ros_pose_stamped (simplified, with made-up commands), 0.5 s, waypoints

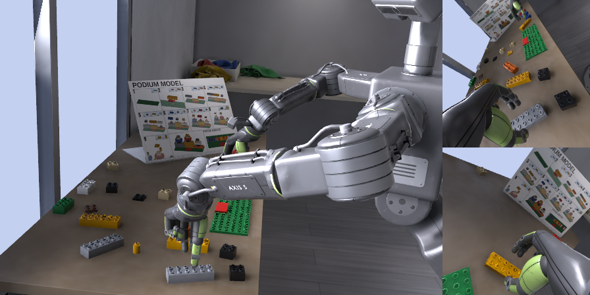R 521 -197 801, -1 -1 -100, 86 -50 0, 46, tips 15 16 124, 24 77 125, 6 77 125, -10 40 66, -21 39 60. L 366 374 801, 1 -1 -100, -63 77 -1, 45, tips 15 -17 124, 23 -77 126, 7 -77 125, -10 -40 66, -21 -39 59. Base. Camera -63 1215 1293, 40 -88 -27, -90 -43 6
right_pose: {position: {x: 0.5212, y: -0.1975, z: 0.8013}, orientation: {x: 0.867, y: 0.498, z: -0.005, w: 0.000}}
right_gripper: {position: 0.0455}
right_thumb: {thumb_x: 0.0150, thumb_y: 0.0164, thumb_z: 0.1241}
right_index: {index_x: 0.0235, index_y: 0.0771, index_z: 0.1255}
right_middle: {middle_x: 0.0064, middle_y: 0.0767, middle_z: 0.1253}
right_ring: {ring_x: -0.0097, ring_y: 0.0402, ring_z: 0.0662}
right_little: {little_x: -0.0214, little_y: 0.0390, little_z: 0.0595}
left_pose: {position: {x: 0.3661, y: 0.3737, z: 0.8008}, orientation: {x: -0.336, y: 0.942, z: -0.006, w: 0.002}}
left_gripper: {position: 0.0451}
left_thumb: {thumb_x: 0.0146, thumb_y: -0.0166, thumb_z: 0.1245}
left_index: {index_x: 0.0233, index_y: -0.0766, index_z: 0.1259}
left_middle: {middle_x: 0.0066, middle_y: -0.0768, middle_z: 0.1255}
left_ring: {ring_x: -0.0100, ring_y: -0.0403, ring_z: 0.0659}
left_little: {little_x: -0.0211, little_y: -0.0392, little_z: 0.0595}
base: {forward: 0.0000, left: 0.0000, turn_left: 0.000}

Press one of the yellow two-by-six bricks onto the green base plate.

right_pose: {position: {x: 0.5213, y: -0.1959, z: 0.7969}, orientation: {x: 0.867, y: 0.498, z: -0.003, w: 0.000}}
right_gripper: {position: 0.0452}
right_thumb: {thumb_x: 0.0150, thumb_y: 0.0172, thumb_z: 0.1237}
right_index: {index_x: 0.0235, index_y: 0.0763, index_z: 0.1251}
right_middle: {middle_x: 0.0063, middle_y: 0.0760, middle_z: 0.1249}
right_ring: {ring_x: -0.0098, ring_y: 0.0402, ring_z: 0.0664}
right_little: {little_x: -0.0211, little_y: 0.0393, little_z: 0.0596}
left_pose: {position: {x: 0.3660, y: 0.3722, z: 0.8016}, orientation: {x: -0.335, y: 0.942, z: -0.005, w: -0.001}}
left_gripper: {position: 0.0448}
left_thumb: {thumb_x: 0.0146, thumb_y: -0.0170, thumb_z: 0.1247}
left_index: {index_x: 0.0233, index_y: -0.0763, index_z: 0.1249}
left_middle: {middle_x: 0.0066, middle_y: -0.0765, middle_z: 0.1247}
left_ring: {ring_x: -0.0101, ring_y: -0.0406, ring_z: 0.0653}
left_little: {little_x: -0.0209, little_y: -0.0393, little_z: 0.0592}
